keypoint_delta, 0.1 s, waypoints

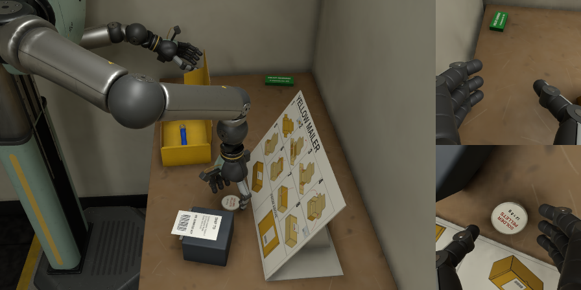R 21 891 810, -1 100 -1, -61 0 79, 77, tips 0 -48 145, 23 46 147, 0 47 147, -23 46 147. L -100 823 1405, 86 52 0, 1 -1 -100, 65, tips 0 42 145, 23 -41 147, 0 -40 146, -23 -41 146. Base. Camera 942, -1 66 75, 100 2 0

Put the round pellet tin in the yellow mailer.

R500535502502500496500500505t500499500i500499501m500500500r500499500 L500500500499499495500500504t500500500i500500500m500500500r500500500 B500500500
